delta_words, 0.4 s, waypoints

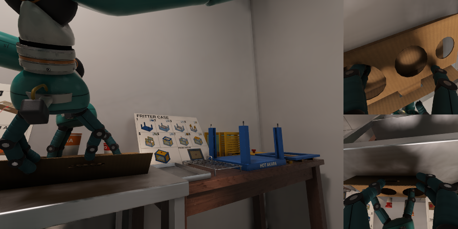R -189 33 277, -17 84 52, -90 8 -43, 66, tips 0 -42 146, 12 41 147, -12 41 146. L -206 58 386, 24 97 3, 97 -25 9, 126, tips 0 75 145, 12 -73 146, -12 -74 147. Base. Head 15 -8. Camera 92, 0 -14 99, 100 0 0

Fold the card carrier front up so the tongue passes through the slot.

R left 7 up 3 away 11 cw 1 close 1t500500500i500500500m500500500 L left 3 down 12 near 1 tipright 5 close 10t500499501i500499500m500508503 B500500500
